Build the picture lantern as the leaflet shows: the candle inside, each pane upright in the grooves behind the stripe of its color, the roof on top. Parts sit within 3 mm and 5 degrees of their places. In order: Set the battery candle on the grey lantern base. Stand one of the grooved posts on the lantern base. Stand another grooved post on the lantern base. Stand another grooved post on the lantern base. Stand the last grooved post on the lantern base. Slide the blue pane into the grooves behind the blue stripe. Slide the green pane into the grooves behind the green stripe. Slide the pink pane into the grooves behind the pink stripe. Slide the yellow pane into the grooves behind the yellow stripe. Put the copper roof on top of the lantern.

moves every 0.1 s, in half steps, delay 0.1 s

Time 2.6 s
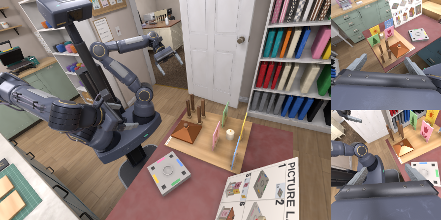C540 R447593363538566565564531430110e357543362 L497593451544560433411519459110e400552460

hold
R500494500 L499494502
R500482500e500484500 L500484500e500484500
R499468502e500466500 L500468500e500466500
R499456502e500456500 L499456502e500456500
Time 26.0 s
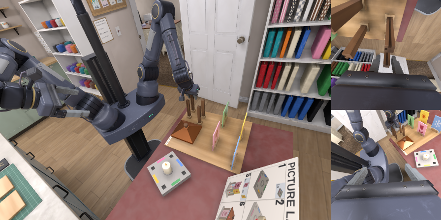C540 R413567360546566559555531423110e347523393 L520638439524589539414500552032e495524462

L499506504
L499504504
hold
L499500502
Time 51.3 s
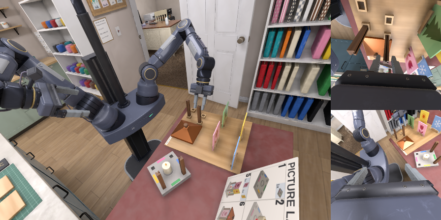C540 R414567360546566559555531423110e347523393 L523635406476589461586500448032e522556501

L495518496
L498510499501500498469
L498504499
L498502499
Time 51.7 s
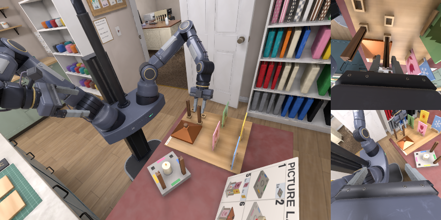C540 R414567360546566559555531423110e347523393 L523639405476589461586500448031e524558500

hold
hold
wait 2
L498492501
L498480501
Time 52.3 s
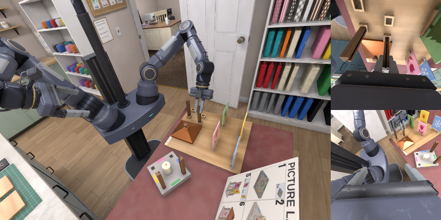C540 R414567360546566559555531423110e347523393 L523639405476589461586500448016e524558499

L498462501
L496446499500502500500
L488430490500504500500e483478501
L477426479500506500500
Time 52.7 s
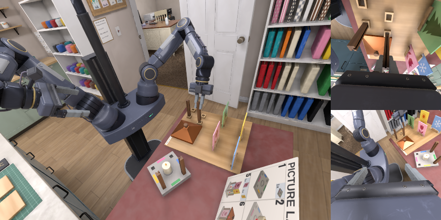C540 R414567360546566559555531423110e347523393 L522628404476589461585500447016e521553500

L459436462500510500500
L441452442499514502500
L428474430499516502500
L423492425498516499500
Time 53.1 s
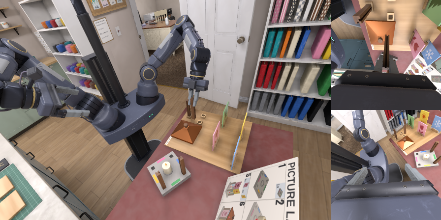C540 R414567360546566559555531423110e347523393 L511617393472589464580500439016e522549491

L420504424498516499500e527510416
L420510424500516500500e528518408
L421514424500518500500
L421516424498518499500
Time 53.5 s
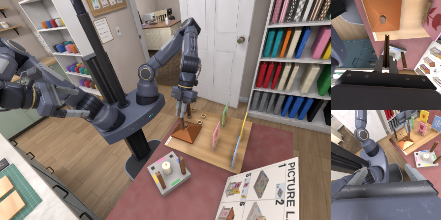C540 R414567360546566559555531423110e347523393 L495619378468589467572500431016e526551476

L421518424498516499500
L420518424498516499500
L421516424498516499500
L423516427500516500500e485530396
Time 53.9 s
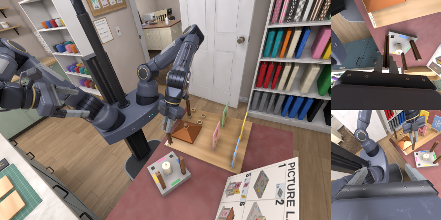C540 R413567360546566559555531423110e347523393 L478623362465589471563500422016e526555453

L430514433500516500500
L436514439498514499500
L443512445498510499500
L453514454498506499500
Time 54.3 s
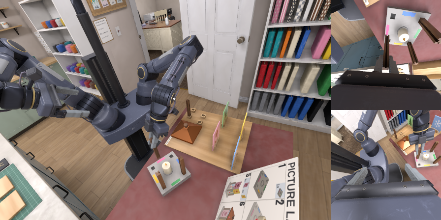C540 R413568360546566559555531423110e347523393 L462627345462589476553500415016e519562428

L467518470
L480522482
L490520491
L496514499
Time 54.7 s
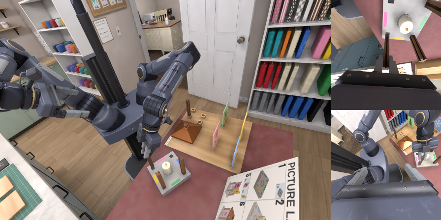C540 R413568360546566559555531423110e347523393 L456631340461589476552500415016e516564422

hold
hold
L501498502
hold
hold
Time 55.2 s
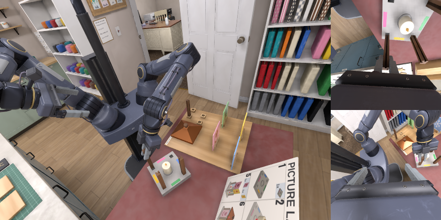C540 R413567360546566559555531423110e347523393 L456633340461589476552499415016e516565422

hold
hold
hold
L501498504
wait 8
L499500502
L501504502
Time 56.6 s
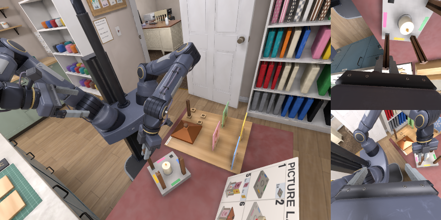C540 R413567360546566559555531423110e347523393 L456633340461589476552499415016e516565422

L501508502502500501500
L501508502
L499508502
L499508502
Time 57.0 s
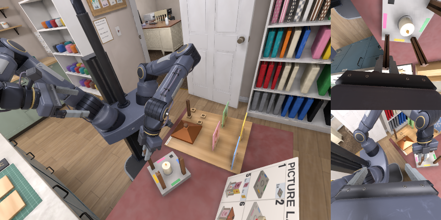C540 R413568360546566559555531423110e347523393 L457635340461589477552501415016e516566421

L499510502
L499510502
L499510504e506514500
L499508504e506514500
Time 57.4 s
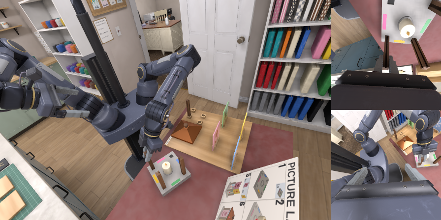C540 R413568360546566559555531423110e347523393 L457637340461589477552500415016e516567421

L501508504e502510499
L499508502e501506498
L499508502e501504498
Le501502498
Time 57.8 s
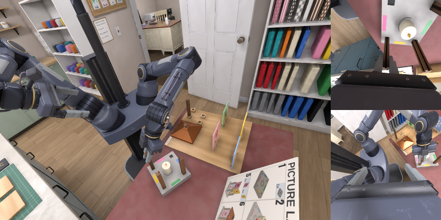C540 R413567360546566559555531423110e347523393 L457639340461589477552500415016e517569420

hold
hold
L499502504500502500516
hold
L499502502500500500500
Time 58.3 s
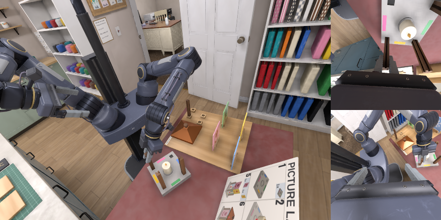C540 R413568360546566559555531423110e347523393 L457639340461589477552500414016e517569420

hold
L499498502
hold
L501496504
L501488504
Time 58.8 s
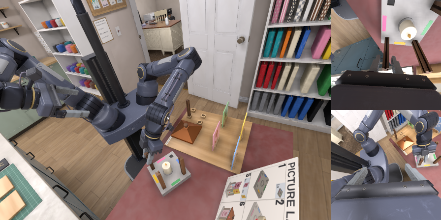C540 R413568360546566559555531423110e347523393 L457640340461589477552500415032e517569420

L503478505
L507458506
L510440507
L513440514
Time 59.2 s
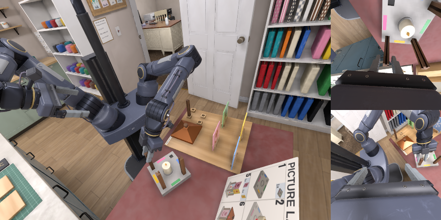C540 R413567360546566559555531423110e347523393 L458633341461589477552500415032e517565423

L516446523500498500500
L527464545500496500500
L540480565500492500500
L550492582499488502500e533478590
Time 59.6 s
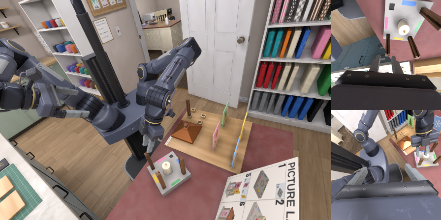C540 R413568360546566559555531423110e347523393 L462624346462589476553500415032e519560429

L555496592499484502500e531476604
L556500597500484500500e523474610
L557500595500484500500e513474611
L556500597500482500500e501474615
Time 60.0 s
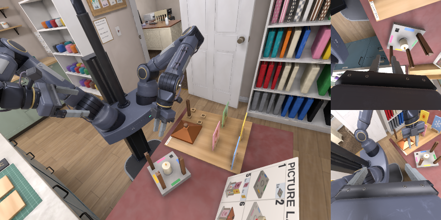C540 R413567360546566559555531423110e347523393 L473623364464589471562500422032e525554451

L555498594502482501500e493476614
L557500595502484501500e483478614
L555500592500484500500e473480611
L555498594500484500500e465482611
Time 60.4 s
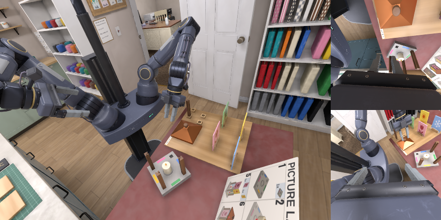C540 R413567360546566559555531423110e347523393 L488623387468589466573500432032e522548482

L556500597500482500500e455486608
L557500595500482500500e449490602
L557500595502484499500e442494596
L552500587502486501500e446498581
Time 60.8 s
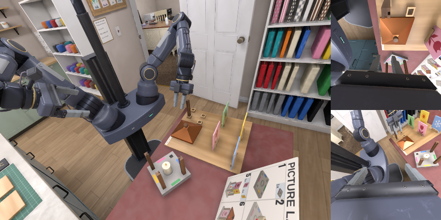C540 R413567360546566560555532423110e347523393 L500623407474589462581500442032e512545505

L546500579500488500500e452504570
L537504560500492500500e467510551
L526512547
L516516525
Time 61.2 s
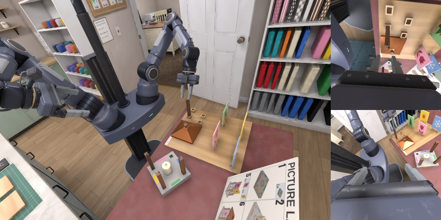C540 R413567360546566559555531423110e347523393 L510624422476589461586500448032e504547517

L506516510
hold
L498504499
L498500499
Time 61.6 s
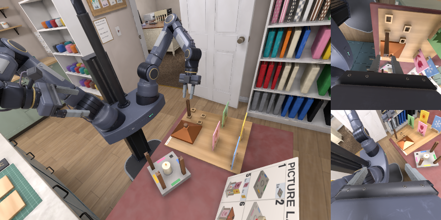C540 R414567360546566559555531423110e347523393 L511627424476589461586500448032e505548518

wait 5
L498500499
hold
hold
L498498499
hold
hold
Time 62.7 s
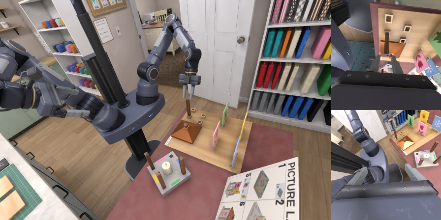C540 R413567360546566559555531423110e347523393 L511627424476589461586500448032e505548518

L498506499
L497516497
L495530495
L495542495
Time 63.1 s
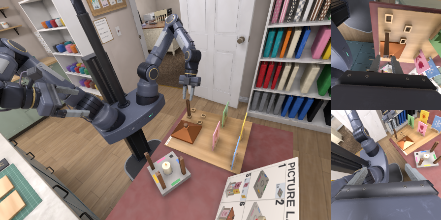C540 R413567360546566559555531423110e347523393 L511629423476589461586500448032e506548517

L493542494
L495536495
L497522497
L498510499501500498469
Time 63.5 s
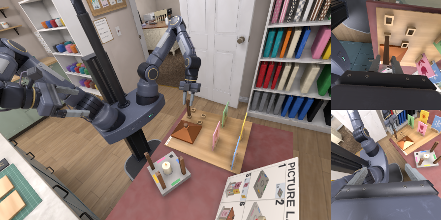C540 R414567360546566559555531423110e347523393 L510638422476589461586500448032e511551515

L498504499
L498504499
L498502499
hold
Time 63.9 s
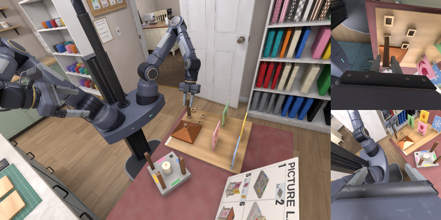C540 R413567360546566559555531423110e347523393 L510639422477589461586500448016e512552513

hold
hold
L498492501
L498482501
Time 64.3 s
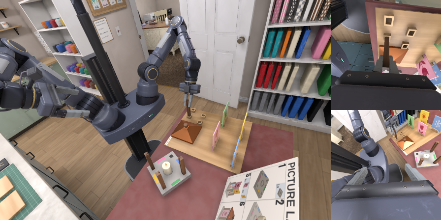C540 R414567360546566559555531423110e347523393 L510639422477589461586500448016e512552513

L500464500
L498448499
L493434490500502500500
L488426476499506502500
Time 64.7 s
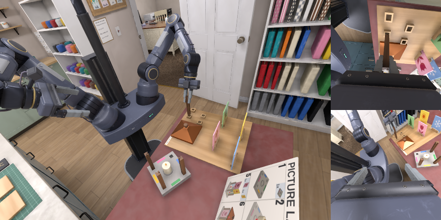C540 R414567360546566559555531423110e347523393 L509630421477589461586500448016e508548514

L478434452499512502500
L469446431500516500500e535494450
L462466415500518500500
L458482405500520500500
